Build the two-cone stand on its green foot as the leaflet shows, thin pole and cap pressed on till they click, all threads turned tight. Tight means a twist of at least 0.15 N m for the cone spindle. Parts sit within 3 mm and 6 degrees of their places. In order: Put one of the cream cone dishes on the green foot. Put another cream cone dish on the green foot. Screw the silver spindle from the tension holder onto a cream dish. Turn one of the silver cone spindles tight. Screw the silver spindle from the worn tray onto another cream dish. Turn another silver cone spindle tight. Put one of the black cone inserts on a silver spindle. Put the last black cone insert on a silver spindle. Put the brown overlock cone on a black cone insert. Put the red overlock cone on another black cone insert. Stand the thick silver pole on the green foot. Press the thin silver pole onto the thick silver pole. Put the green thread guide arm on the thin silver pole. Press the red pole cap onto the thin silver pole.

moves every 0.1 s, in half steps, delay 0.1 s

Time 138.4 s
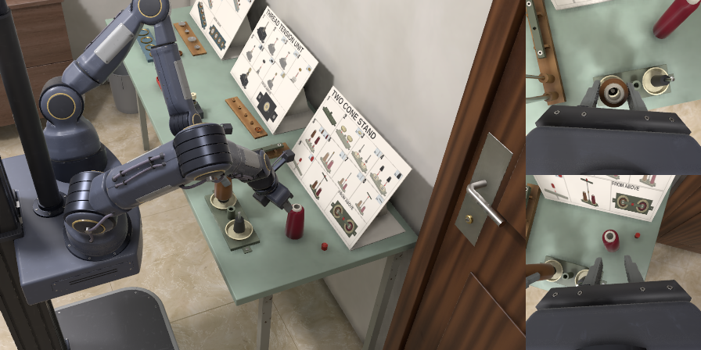C542 R522783530536587534568500427040e477678459 L483799571546589506514500401047e434682605

L498520500
L498510501
hold
hold
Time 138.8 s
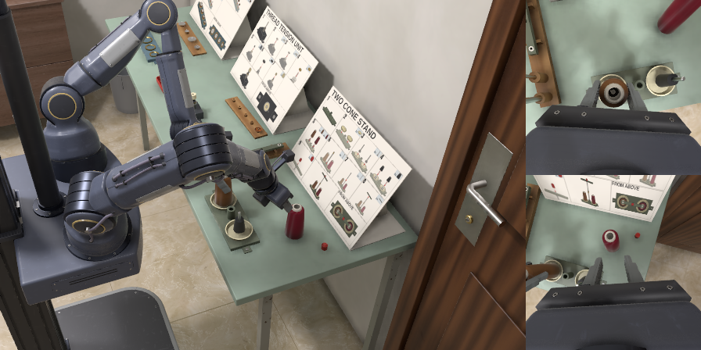C542 R522783530536587534568500427040e477678459 L483804571546588506514500401047e438687606

hold
L496500499502500500512
hold
hold
hold
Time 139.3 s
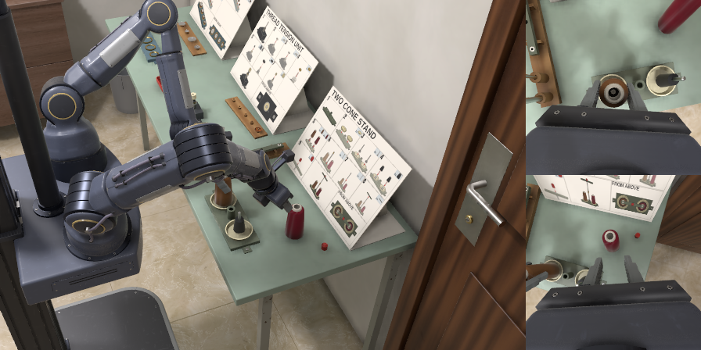C542 R522783530536587534568500427040e477678459 L483804571546588507514501401052e438687606

hold
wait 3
R506500510500498500534 L500486500
R517500523500494500500 L500470500
R533504541500488500500 L498448501
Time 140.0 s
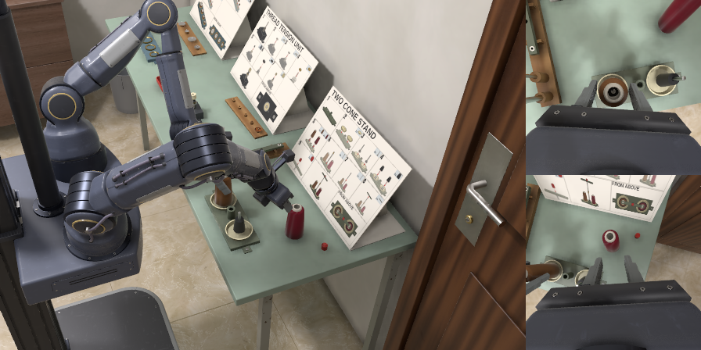C542 R523783531536587534568500427040e477678459 L483803571546588507514501401059e438686605

R545510552500482500500 L495430505
R542524554500480500500 L492418516500502498500
R534534544500482500500 L486414530500504498500
R520530526500490498500 L477420550499506498500
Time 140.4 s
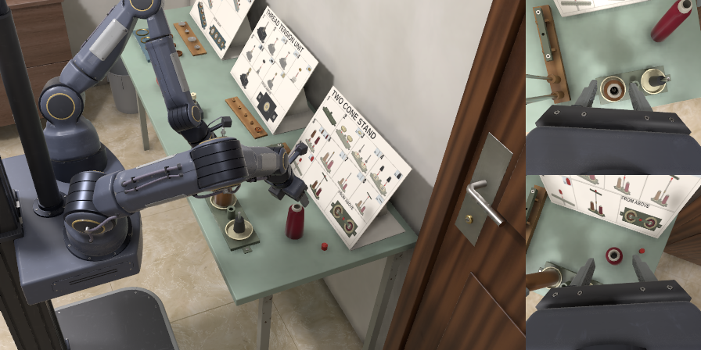C542 R532786541531587538576500436074e486689462 L482790572547588507513501401059e427673603

R509524513500494498500 L469424564499506498500
L464434576500506498500
R498502500 L466442578500506498500
R498500500 L465446580500506498500
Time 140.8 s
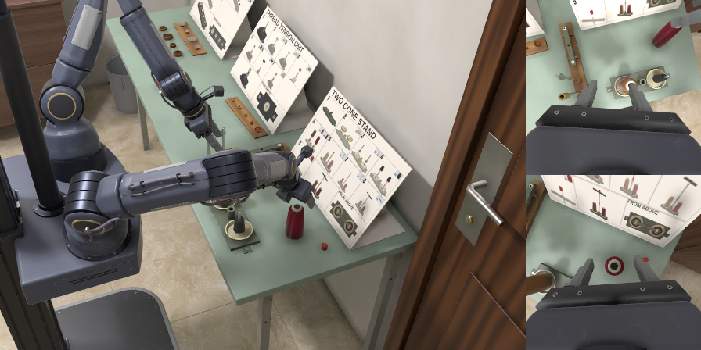C542 R535791545530587540580500440074e490695463 L477773585548587504509500400059e405661606

L467450574500506498500
L476464554502506499500
L485476535
L492488515500502500500
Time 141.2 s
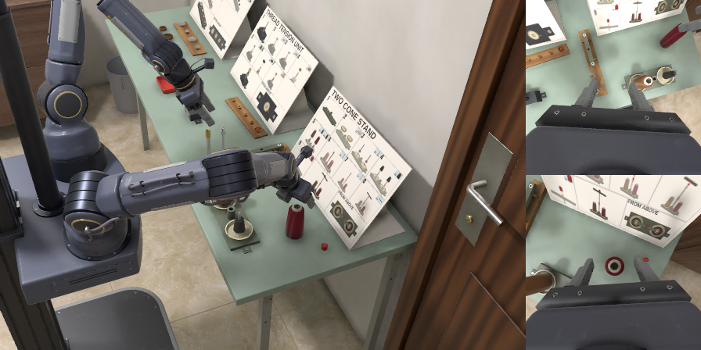C542 R535791545530587540580500440074e490695463 L471763601550587503505500400059e386658610

hold
hold
L498498500
hold
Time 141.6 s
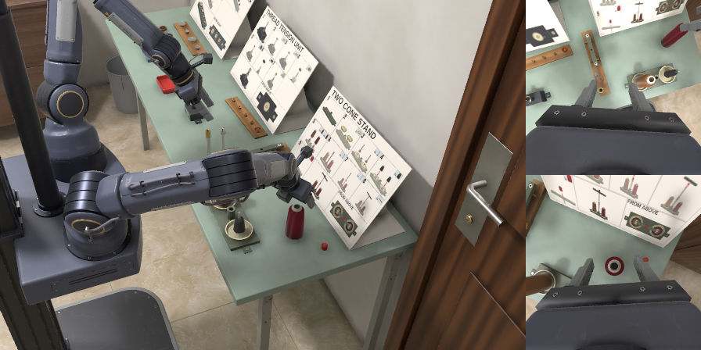C542 R535791545530587540580500440074e490695464 L470762603550587502504500400059e384658610

hold
hold
hold
L499500498
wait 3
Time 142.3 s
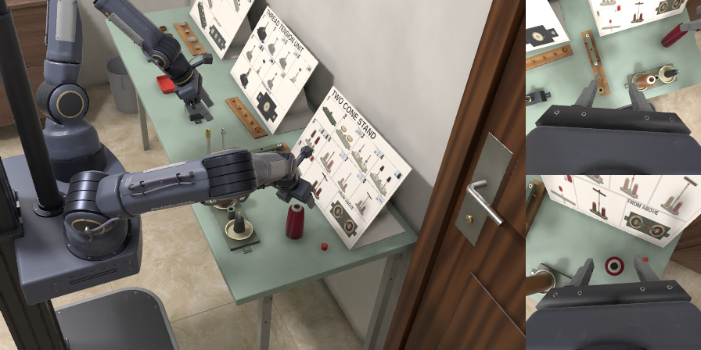C542 R535791545530587539580500440074e490695464 L470762603550587502504500400059e384658610

R498504500
R498512500
R498524500502500500500
R498534500
R500544500502502499500
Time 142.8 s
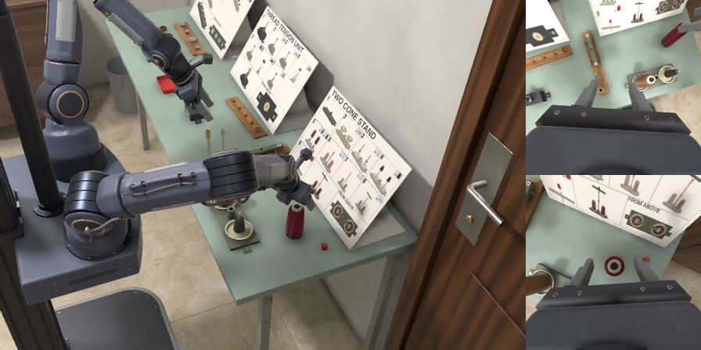C542 R535794545530587540580500440074e490697464 L470762603550587502504500400059e384658610

R498548500
R498544500
R498538500500500500493
R498524500
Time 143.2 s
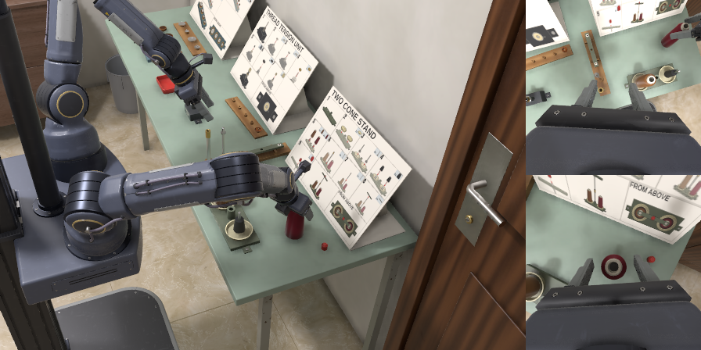C542 R535804545530586540580500440074e493701468 L470762603550587502504500400059e384658610

R499512498
R498504500
hold
hold
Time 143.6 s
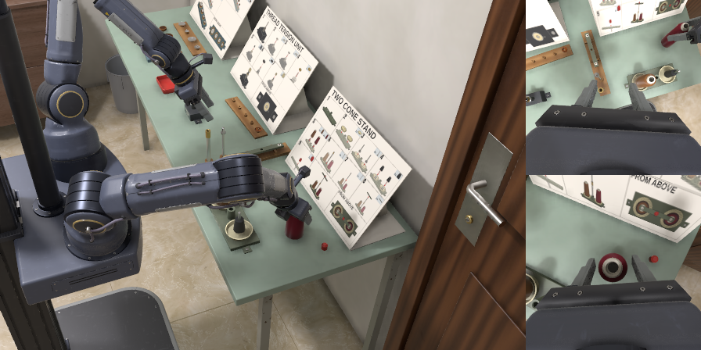C542 R535808545530586540580500440067e494703469 L470762603550587502504500400059e384658610

R498498500500500500470
hold
hold
hold
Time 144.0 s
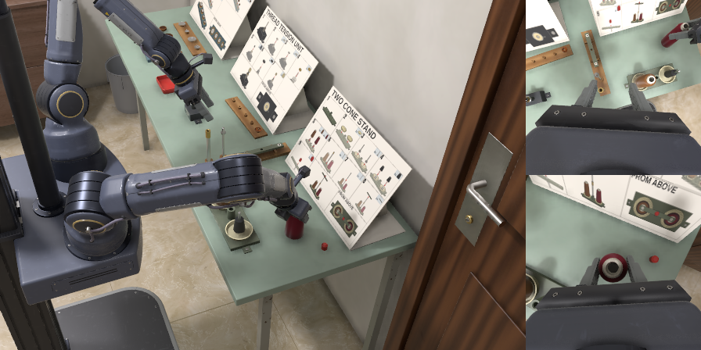C542 R535808545530586540580500440047e494703469 L470762603550587502504500400059e384658610

hold
hold
R496486499
R490470498
R478448499
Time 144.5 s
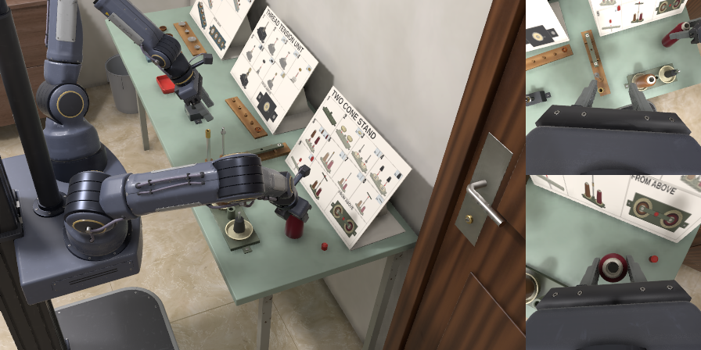C542 R535806545530586540580500440047e494703469 L470762603550587502504500400059e384658610

R462432497
R443426496
R429426497
R420430497498500500500
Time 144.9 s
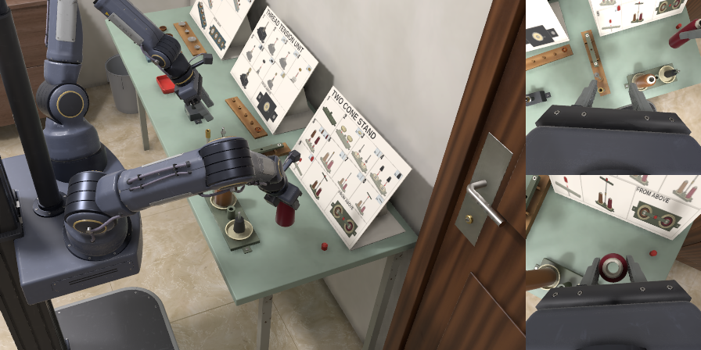C542 R525792544530586540580500440047e488691466 L470762603550587502504500400059e384658610

R417434496
R413442495e452444486
R411448494
R419468494
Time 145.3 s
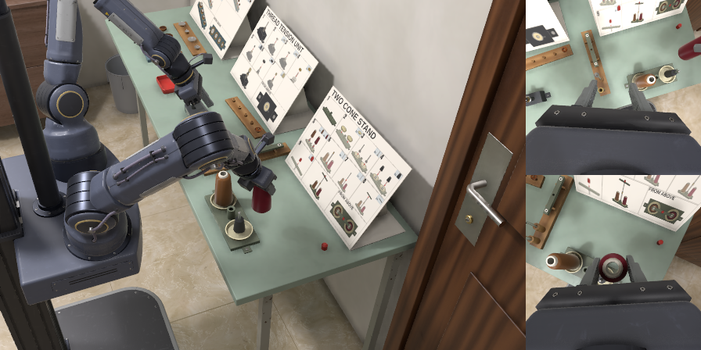C542 R507779544531586540580499439047e477676465 L470762603550587502504500400059e384658610

R434490494
R453506497
R474512498
R488510499
